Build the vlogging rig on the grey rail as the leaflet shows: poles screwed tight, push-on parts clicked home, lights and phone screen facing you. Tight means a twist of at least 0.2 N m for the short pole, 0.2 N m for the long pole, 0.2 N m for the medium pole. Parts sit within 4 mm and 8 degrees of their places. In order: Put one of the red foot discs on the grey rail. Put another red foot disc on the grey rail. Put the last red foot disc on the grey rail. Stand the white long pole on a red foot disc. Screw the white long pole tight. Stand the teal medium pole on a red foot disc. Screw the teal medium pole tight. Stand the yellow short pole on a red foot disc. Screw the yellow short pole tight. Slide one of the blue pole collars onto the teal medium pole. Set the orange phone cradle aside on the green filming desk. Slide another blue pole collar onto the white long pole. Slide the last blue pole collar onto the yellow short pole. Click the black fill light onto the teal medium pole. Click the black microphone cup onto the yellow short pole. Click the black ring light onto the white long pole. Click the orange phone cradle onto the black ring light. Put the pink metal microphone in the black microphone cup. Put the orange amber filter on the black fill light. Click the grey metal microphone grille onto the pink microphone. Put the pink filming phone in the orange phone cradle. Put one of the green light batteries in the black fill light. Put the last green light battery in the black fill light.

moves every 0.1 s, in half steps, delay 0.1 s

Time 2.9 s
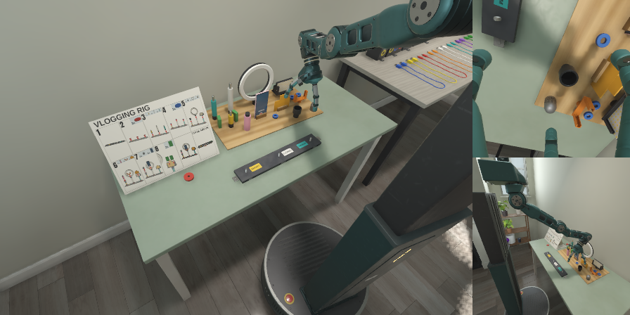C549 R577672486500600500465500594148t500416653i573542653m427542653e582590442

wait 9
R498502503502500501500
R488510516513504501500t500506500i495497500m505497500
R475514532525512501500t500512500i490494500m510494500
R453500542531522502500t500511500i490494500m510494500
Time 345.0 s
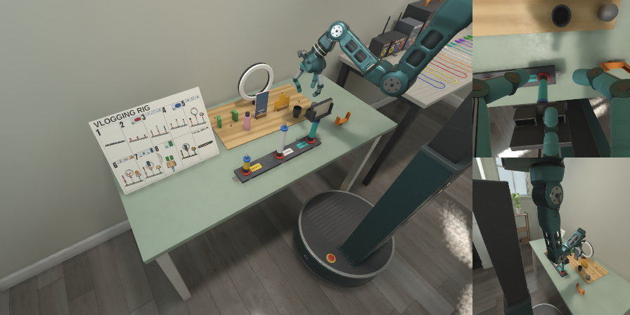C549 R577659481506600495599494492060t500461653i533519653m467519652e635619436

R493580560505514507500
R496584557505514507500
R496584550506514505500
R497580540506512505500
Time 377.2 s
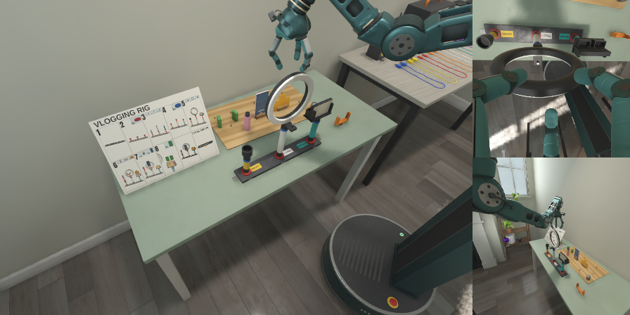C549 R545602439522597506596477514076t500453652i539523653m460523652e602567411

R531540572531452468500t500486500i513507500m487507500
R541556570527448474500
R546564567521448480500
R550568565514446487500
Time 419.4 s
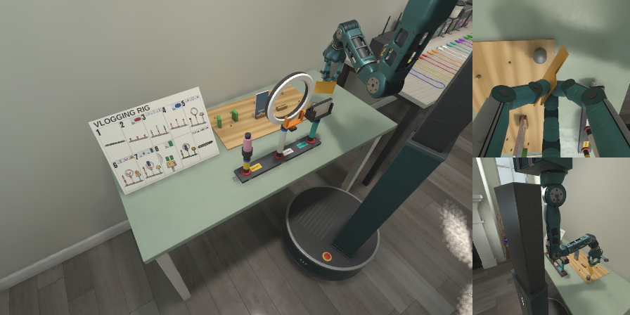C549 R607661508499600495492494400000t500490652i506503651m494503651e623620433

R555482492501518497500i479485483m521485482
R528492496501510497500i479485483m521485483
R509498499t500523486i479484483m521485483
R501500502500500500500i479484483m521485483
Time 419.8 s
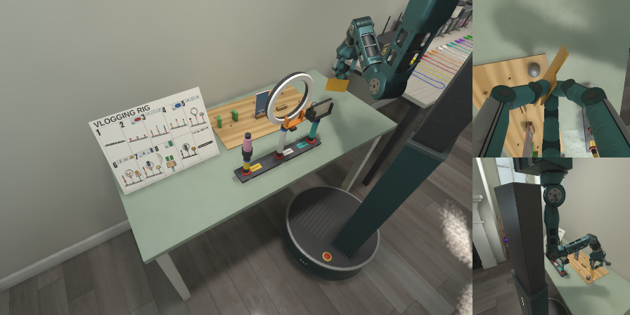C549 R617657507499600495481495402000t500490652i506503651m494503651e624620430

R498500501t500522486i479484483m521484482
Ri479484483m521484482
Ri480484483m521484483 B499500501
Ri480484483m520484483 B493500511
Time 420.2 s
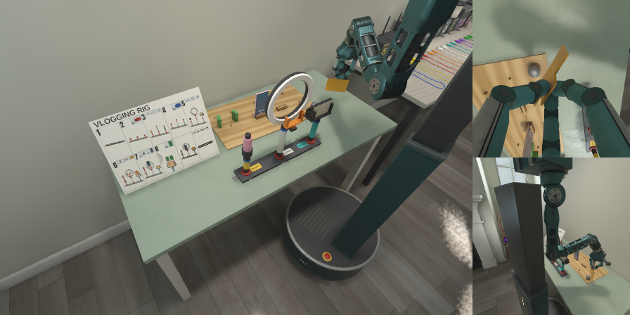C549 R617657507499600495481495402000t500490652i506503651m494503651e624620430

Ri480484483m520484483 B482500528
Ri480484483m520484483 B472499544
R505496492i480483483m520484483 B469499549
Ri480483483m520484483 B474499541
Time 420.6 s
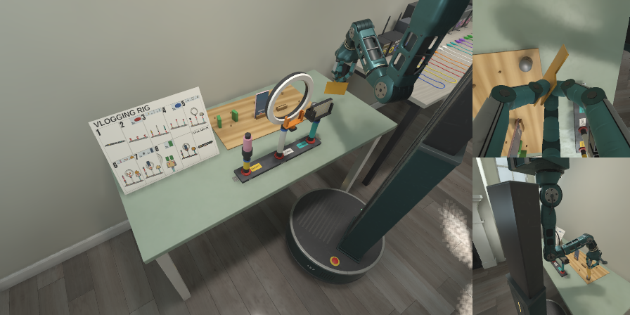C549 R615658499500600495491495401000t500490652i506503651m494503651e628620425

Ri480483483m520484483 B485500523
Ri480483483m520484483 B491500508
R491506513i480483484m520484483 B483500506
Rt500523486i481483484m520483483 B468500514
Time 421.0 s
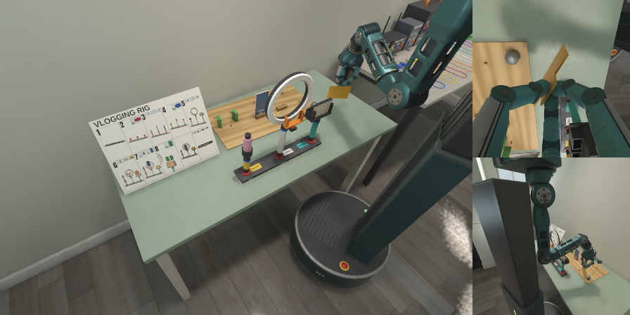C549 R616657492500600495497495400000t500490652i506503651m494503651e634620418

R508496494i481483484m520483483 B455499522
Ri481483483m519483483 B448499526
Ri481483483m519483483 B449499525
Ri481483483m519483483 B457499521
